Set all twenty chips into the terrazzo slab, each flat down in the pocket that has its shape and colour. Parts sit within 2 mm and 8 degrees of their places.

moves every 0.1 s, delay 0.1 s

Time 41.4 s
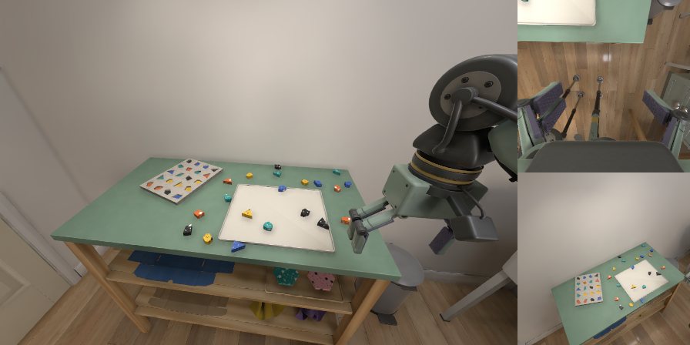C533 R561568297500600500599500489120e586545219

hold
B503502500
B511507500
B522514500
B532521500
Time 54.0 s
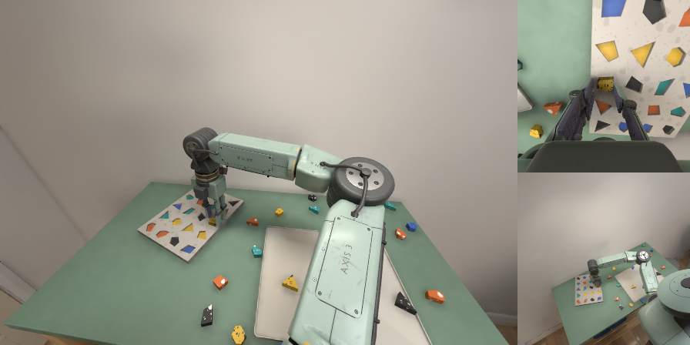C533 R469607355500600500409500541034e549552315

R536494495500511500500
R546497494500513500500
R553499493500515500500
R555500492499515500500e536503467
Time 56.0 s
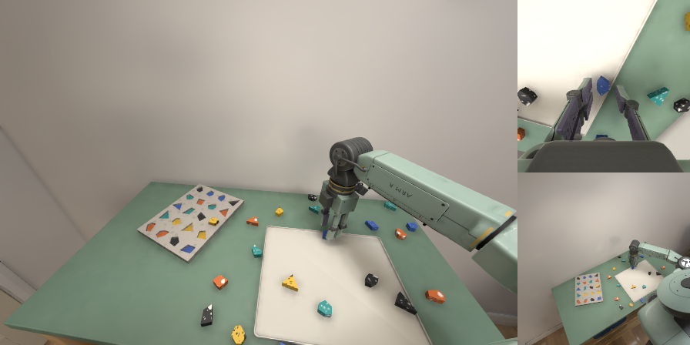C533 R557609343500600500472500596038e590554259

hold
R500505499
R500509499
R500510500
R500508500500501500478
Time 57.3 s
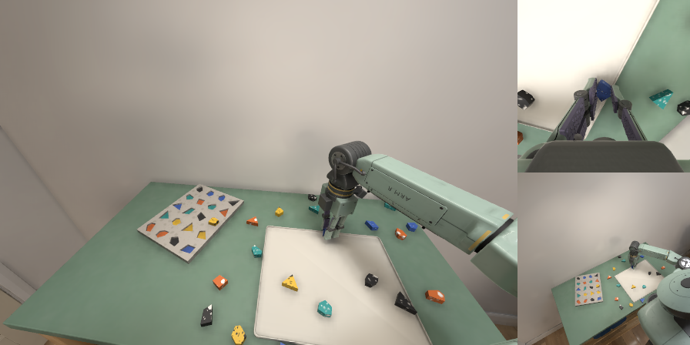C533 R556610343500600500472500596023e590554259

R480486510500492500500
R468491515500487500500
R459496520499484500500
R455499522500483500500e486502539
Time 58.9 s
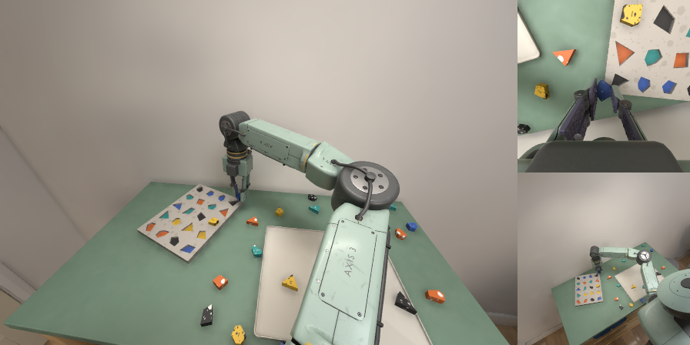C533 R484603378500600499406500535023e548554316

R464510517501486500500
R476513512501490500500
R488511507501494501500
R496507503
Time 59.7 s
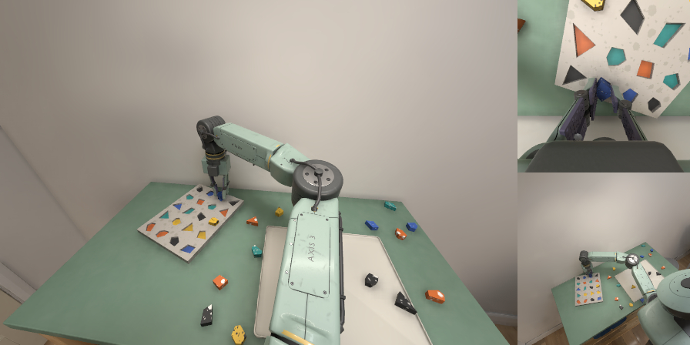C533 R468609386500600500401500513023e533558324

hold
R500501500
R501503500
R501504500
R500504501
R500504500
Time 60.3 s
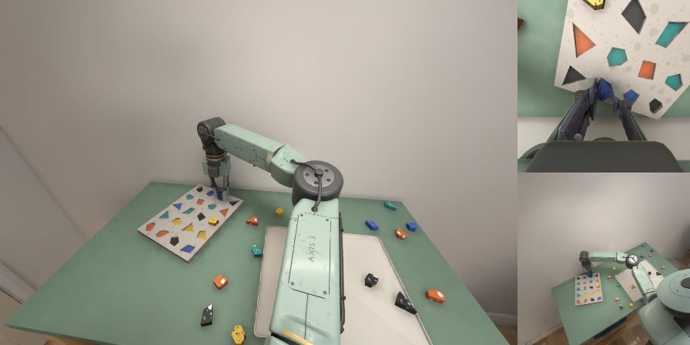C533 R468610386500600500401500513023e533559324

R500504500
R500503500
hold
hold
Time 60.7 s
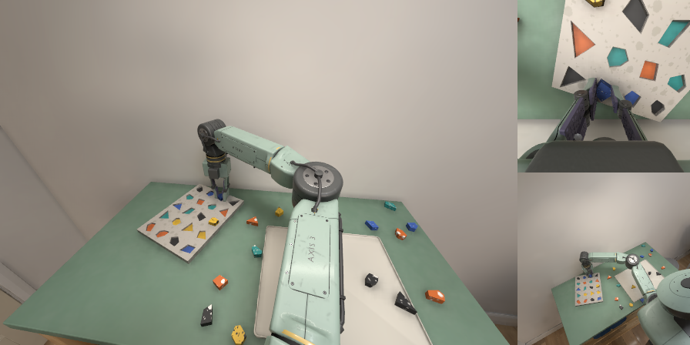C533 R468612386500600500401500513023e533559324

R500500500
hold
R500500500500500500515
R500500500500500500507
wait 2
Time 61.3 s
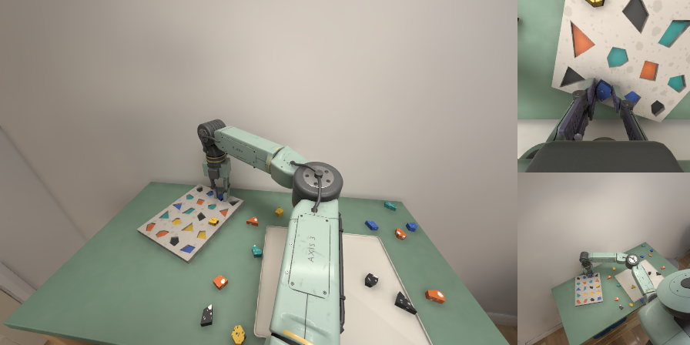C533 R468612386500600500401500513030e533559324

hold
hold
R500494500
R500488500
R504485499
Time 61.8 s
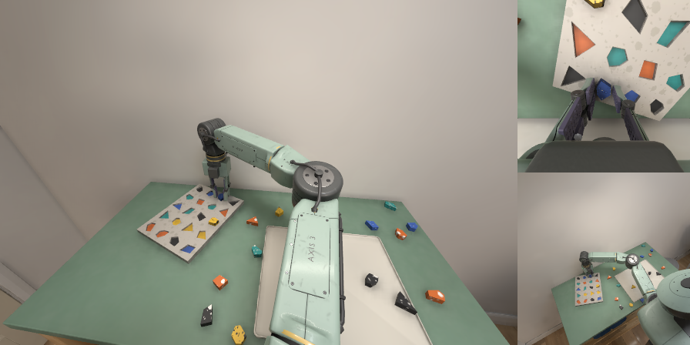C533 R468610386500600500401500513030e533559324

R510488497500499500506
R521491494500498500500
R533494491500497500500
R544497489500497500500
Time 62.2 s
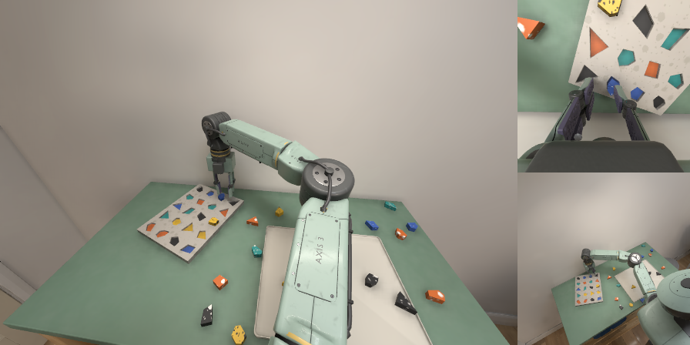C533 R474605384500600500401500511036e537556322

R550499487500497500500e541503480
R553500487499497500500
R552500487499496500500
R552500486499496500500
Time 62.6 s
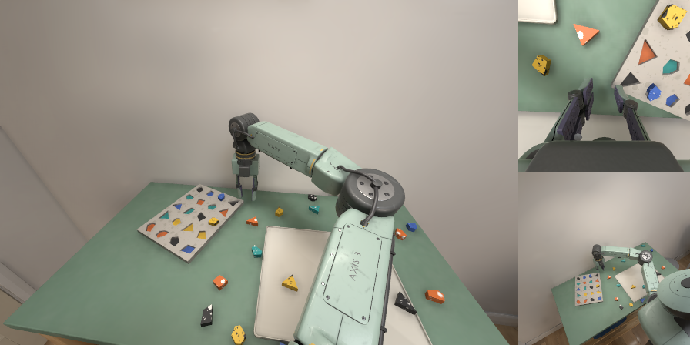C533 R496605378500600500400500506036e554557313

R553500485499497499500
R552500486499497499500
R551500487500496500500
R552501487500496500500
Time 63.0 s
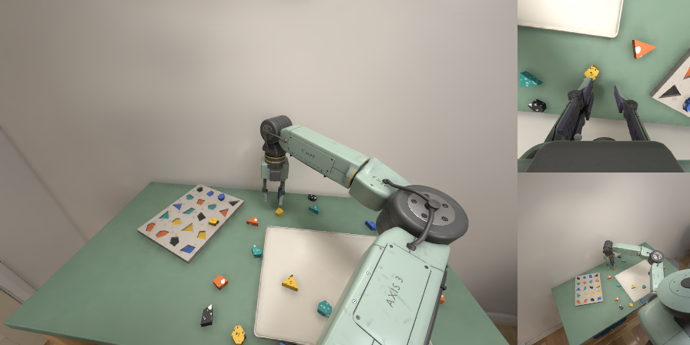C533 R519605372500600500400500501036e569557301

R552501487499497500500
R553500486499497500500
R551499486500497500500
R552500486500497499500
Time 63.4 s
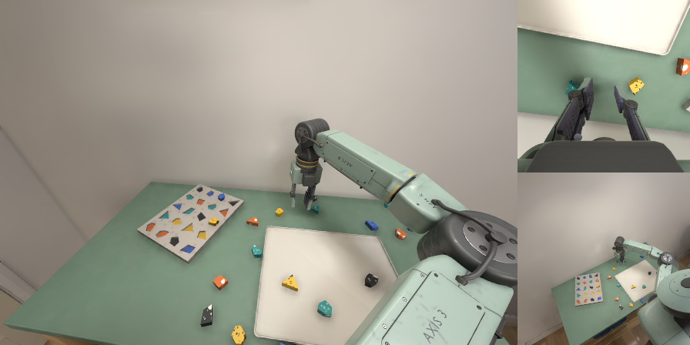C533 R542605366499600500400499495036e580559288

R553500487500496499500
R552500487499496499500e513508476
R552500486499497500500e511505477
R551501487500497500500e507491476
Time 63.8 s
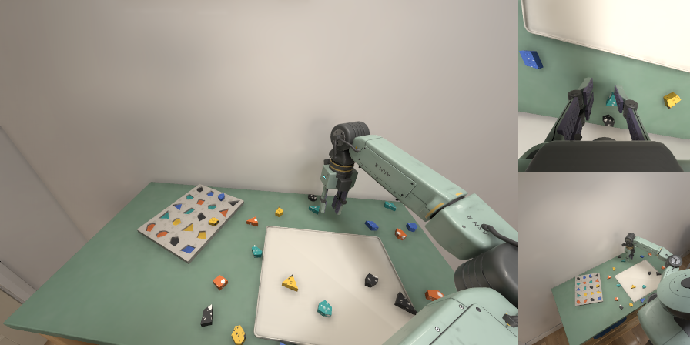C533 R565605360500600500401500490036e587562276

R552500487500497499500e505488477
R550501487500497499500
R549505487500497500500
R537509490500497500500
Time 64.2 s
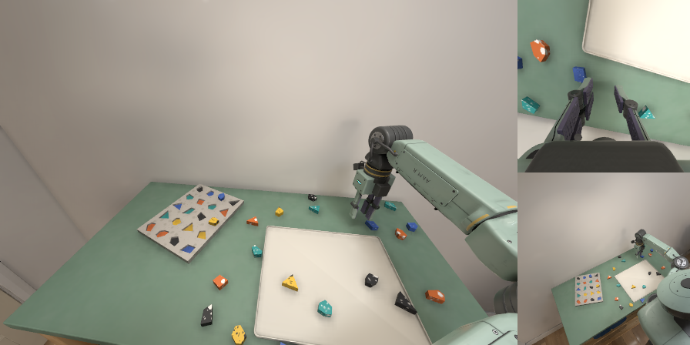C533 R587605355500600500401500485036e590559266

R527510493500498499500
R513509497500499499500
R505506499
R501503500
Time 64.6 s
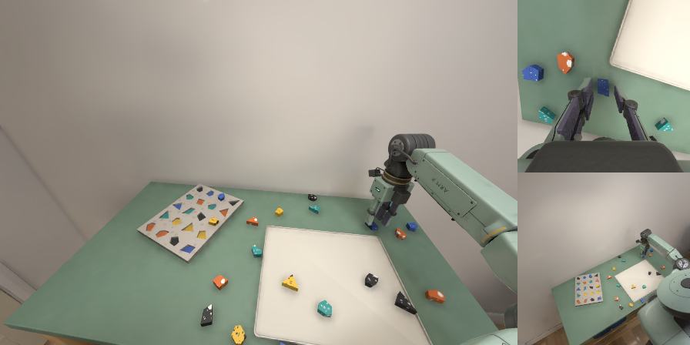C533 R597609352500600500402500483036e591562263

hold
hold
hold
R499504500
R500509500500499500500
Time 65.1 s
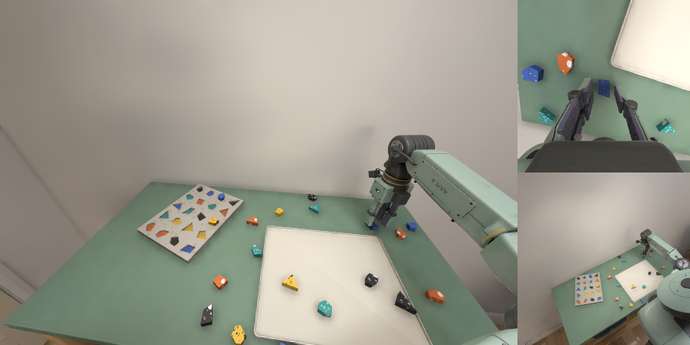C533 R597610352500600500402500483036e591562263

R500510500
R500509500500500500478
R500506500
hold
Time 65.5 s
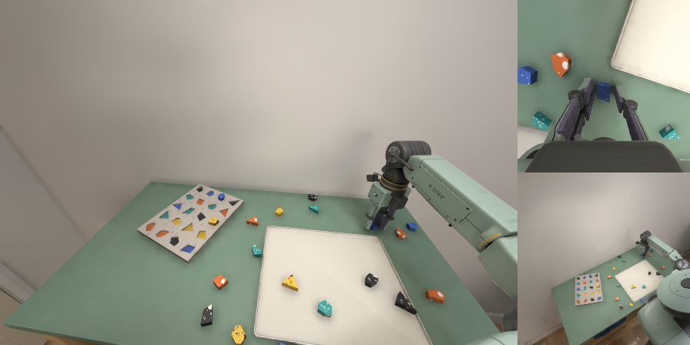C533 R597614352500600500402500482034e592564262

R500501500
hold
hold
hold
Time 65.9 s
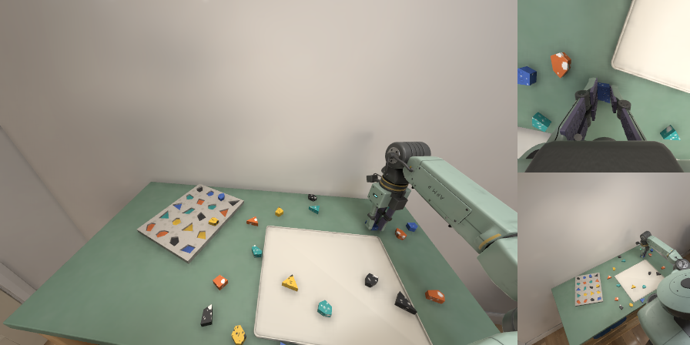C533 R597614352500600500402500482020e592564262

R500500500500500500493
R500500500500500500504
hold
hold
R500491500
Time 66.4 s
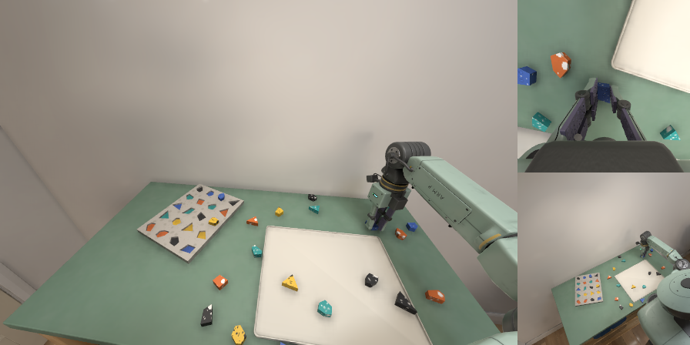C533 R597614352500600500402500482020e592564262

R499481500
R496476499500499500500
R490478498500497500500
R479485497500495500500
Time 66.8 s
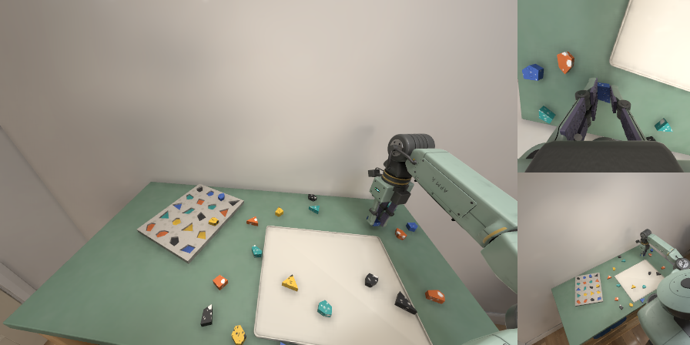C533 R596608352500600500402500482020e591561263

R466491495500492500500
R456496493499491500500
R449498492499490501500
R448499492500489501500
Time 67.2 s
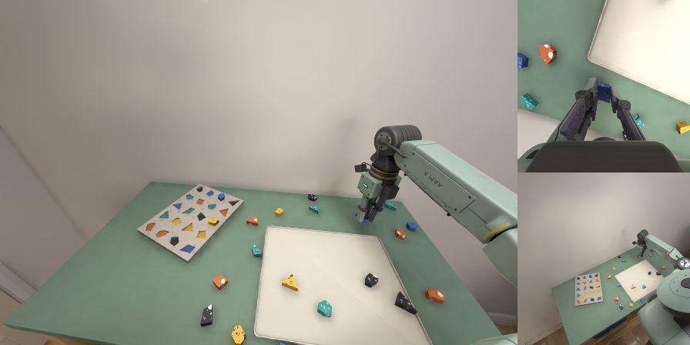C533 R583603350501600500404501471020e591558261

R446500491500489501500
R446500491500489501500
R447500492499489501500
R445501492499489501500
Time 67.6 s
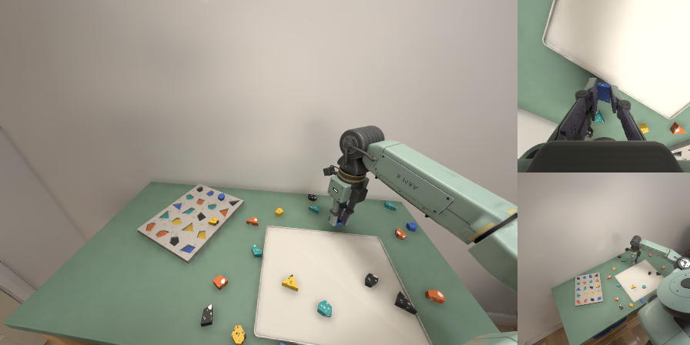C533 R560603346501600501410501456020e590557262

R446500493500489501500
R447500492500490501500
R447500492500490500500e492499523
R446500492500489500500e490499526
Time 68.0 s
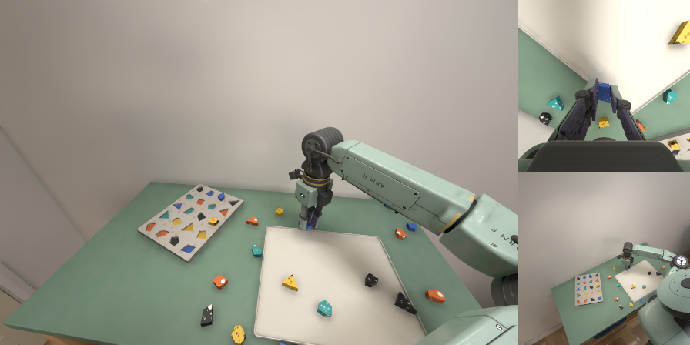C533 R536603342500600500418500442020e588555269

R447500492500489501500e487496527
R447500492499489501500
R448500492499490501500
R448500491500490501500
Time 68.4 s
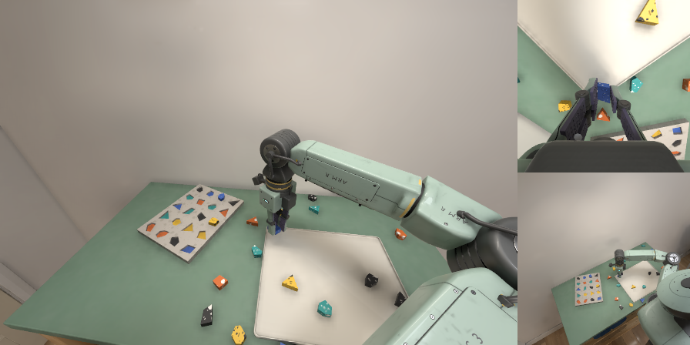C533 R513603339501600500429500429020e582553281

R447500491500489501500
R446500492500489500500
R448500492500490500500
R447500492500489501500
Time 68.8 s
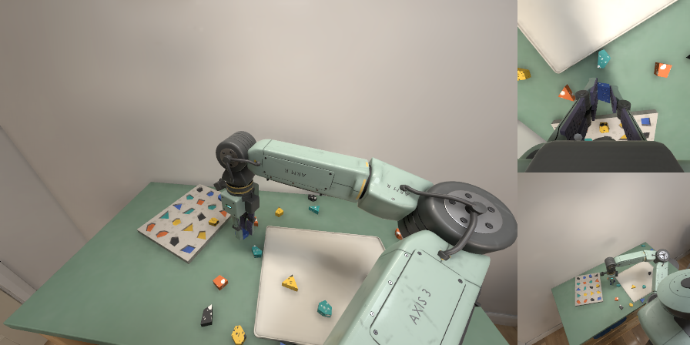C533 R490603335501600500441500419020e570550296

R446500492500489501500
R448503492500489501500
R452506493500490501500
R462510494501492501500
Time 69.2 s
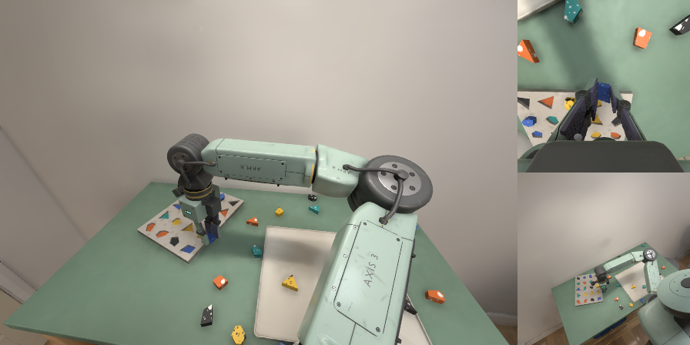C533 R467604331501600499455500410020e554547309

R474512496501494501500
R486510498
R495507500500499500500
R499504500
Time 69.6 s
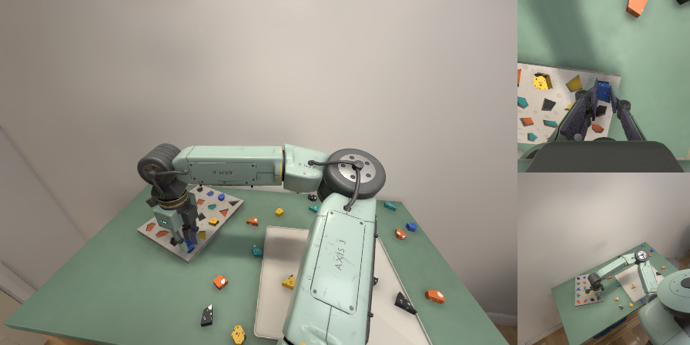C533 R454608329500600500464500407020e544548316

hold
hold
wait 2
R500502501
R500504501
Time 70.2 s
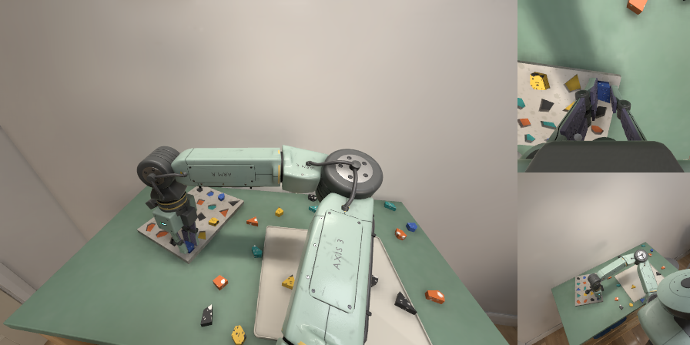C533 R454609329500600500464500407020e543548316

R500505500
R500504500
R500504500
R500503500
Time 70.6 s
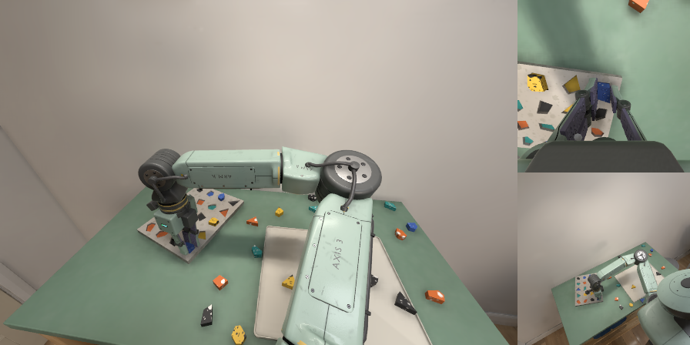C533 R454611329500600500464500407020e543549316

hold
hold
R500500500500500500515
R500500500500500500507
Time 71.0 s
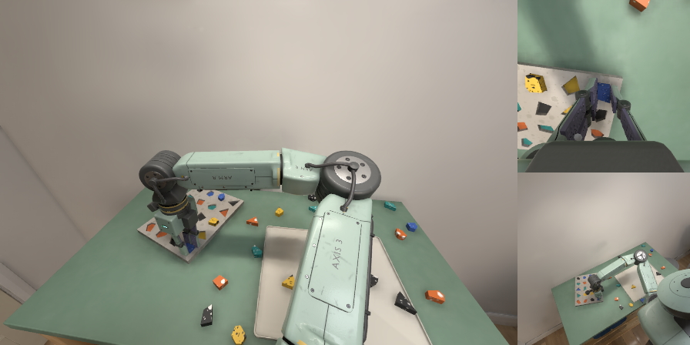C533 R454612329500600500464500407020e543549317

hold
hold
hold
hold
R500494500
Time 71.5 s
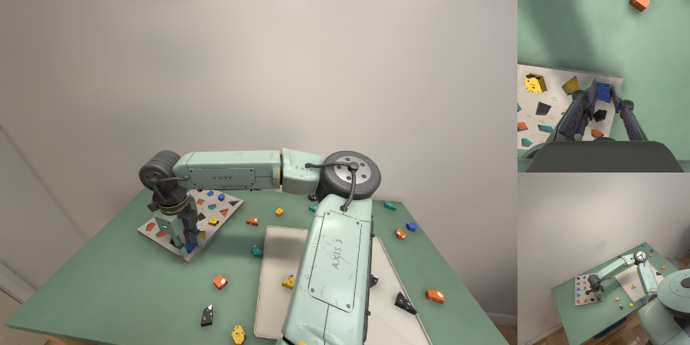C533 R454612329500600500464500407027e543549317

R501488500
R505486500500499500500
R510488501500499500514
R522491503500498500500
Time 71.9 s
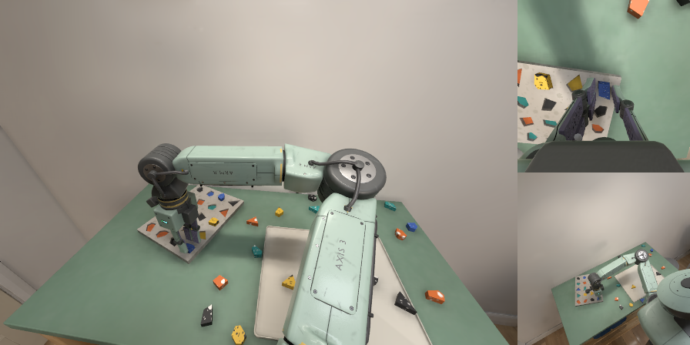C533 R456607329500600500465500406027e544548316

R536495505500497500500
R547497506500497500500
R552499506499497500500
R555500507499497500500
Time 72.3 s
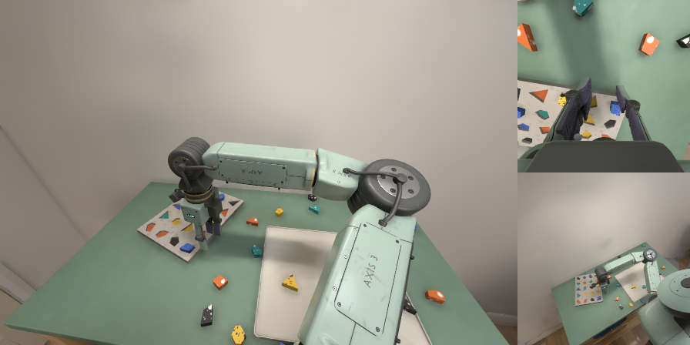C533 R472605332500600501469500405041e557549308

R557501507500496500500
R555500507500496499500e535516468
R556500507500497499500
R557500508500497499500
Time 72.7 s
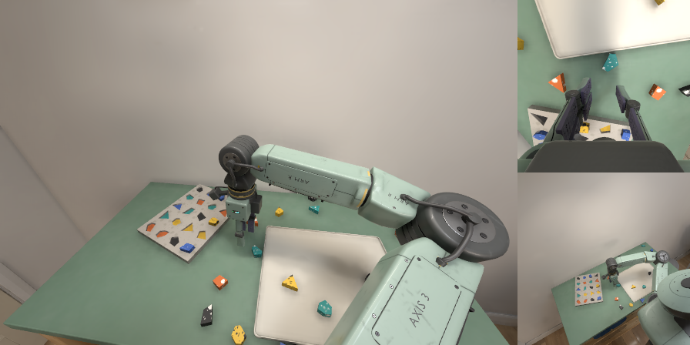C533 R497605335499600500474500403041e574556294

R556501507500496499500
R554501507499496499500e519496463
R556500507500497499500e515492463
R555499507500497499500
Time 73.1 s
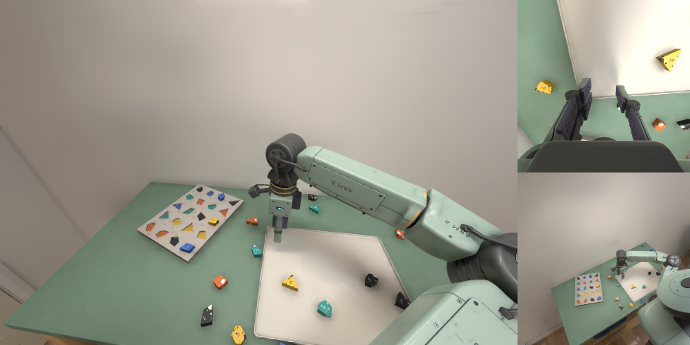C533 R521605338500600500479500402041e585559278

R556500507500496500500
R555501508500496499500e508495472
R556500507500497499500e505489474
R556499507500497499500
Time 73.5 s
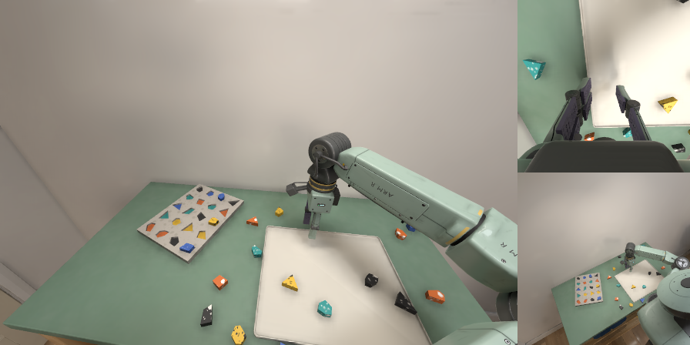C533 R545605341500600500485500401041e590560265

R556500508500496499500
R556501508500496499500
R556500507500497499500
R557500507501497499500
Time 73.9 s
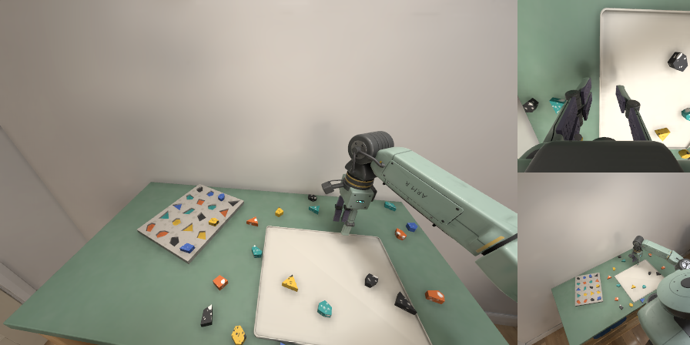C533 R570605344499600499490499401041e592561259

R556500507501496499500
R554500507500496499500
R555500508500497499500
R556500508500497499500
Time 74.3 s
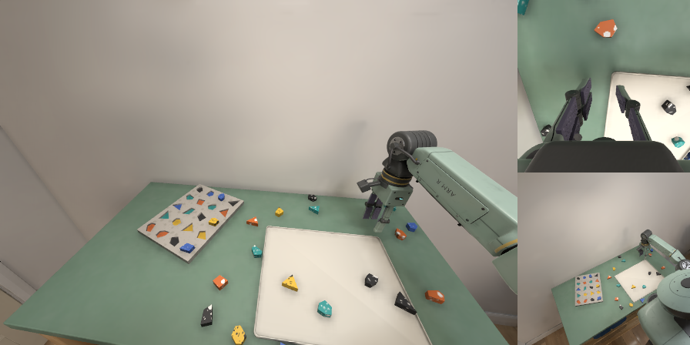C533 R595605347499600500495500400041e593562258

R554501508500496499500
R553502508501496499500
R550505508501497499500
R539508506500497499500
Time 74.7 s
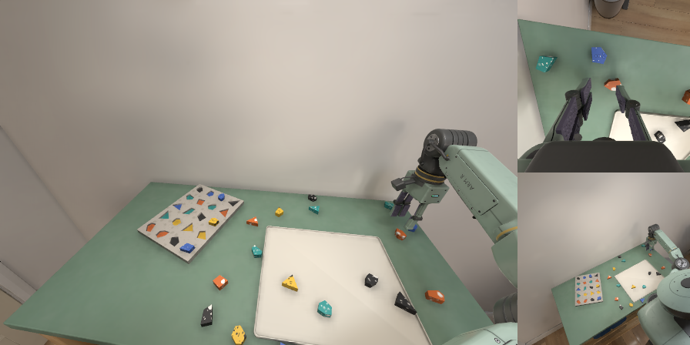C533 R618606350499600500501500400041e591563265

R528510505
R514508504501499498500
R505505503
hold
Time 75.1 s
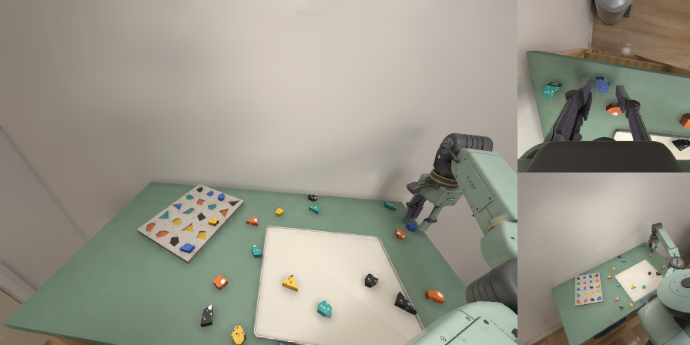C533 R629609351499600500503500400041e589565272

R499501501
hold
hold
R500504501
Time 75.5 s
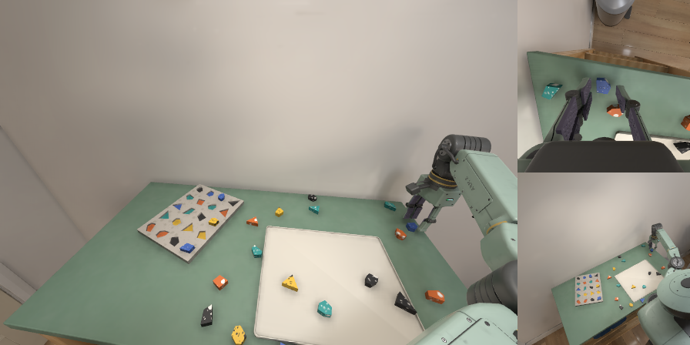C533 R629610351500600500503500400041e589565272

R500509501
R499511500
R499509500500500500478
R500506500
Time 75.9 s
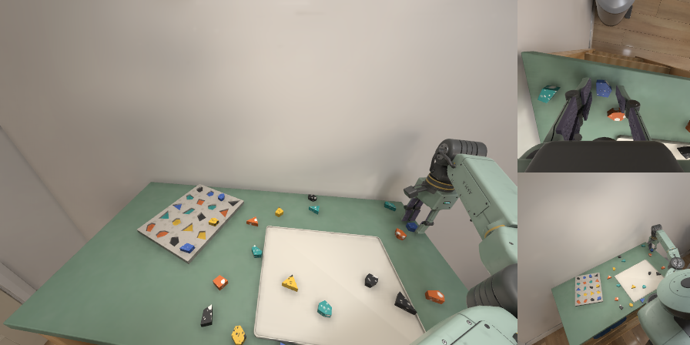C533 R629613351500600500503500400041e590567271

hold
hold
R500500500
hold
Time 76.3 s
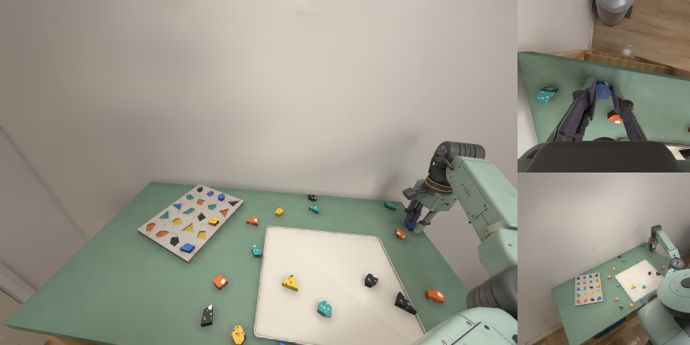C533 R629615351500600500503500400026e590567271

hold
R500500500500500500493
R500500500500500500504
hold
hold
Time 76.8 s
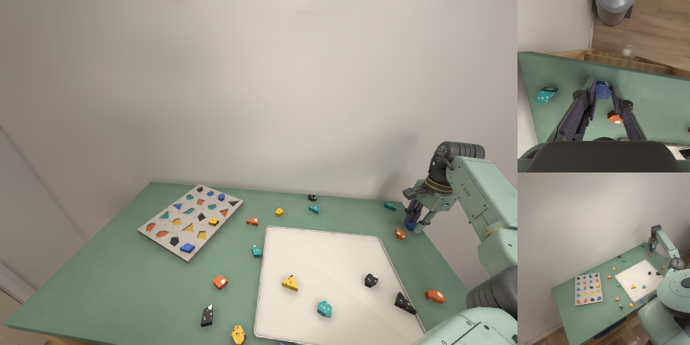C533 R629615351500600500503500400025e590567271

R500490500
R499480500
R495477501
R490480502500498500500
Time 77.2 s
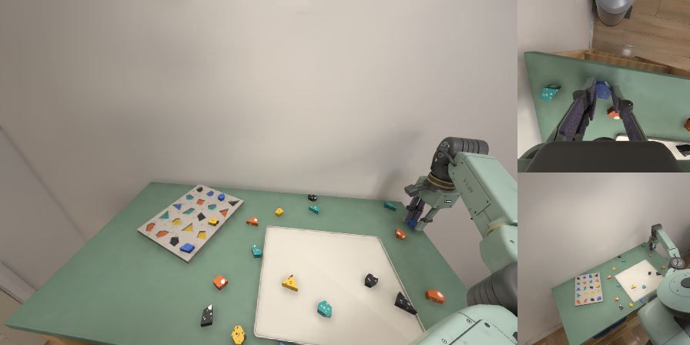C533 R629610351500600500503500400025e589565271

R478485505499495500500
R465490509500493500500
R454496511500492500500
R448499512500492501500
